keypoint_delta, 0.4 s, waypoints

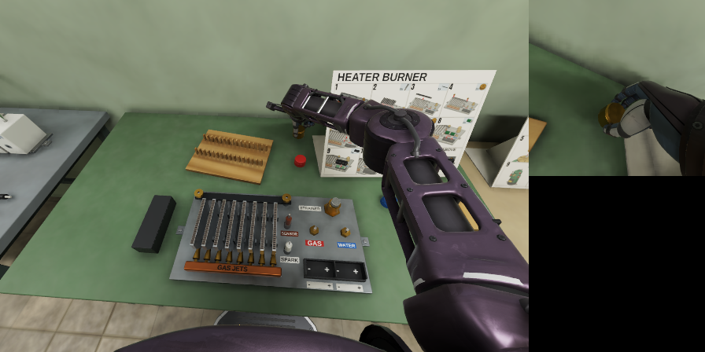R 118 482 549, 0 100 0, 50 0 87, 35, tips 12 19 106, 21 67 106, 3 66 105, -9 34 56, -18 33 50. Base. Camera 531, 0 81 59, 100 0 0

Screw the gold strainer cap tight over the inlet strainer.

R485453472515499510486499490t500512497i499494500m500494498r500501500l500500500 B500500500
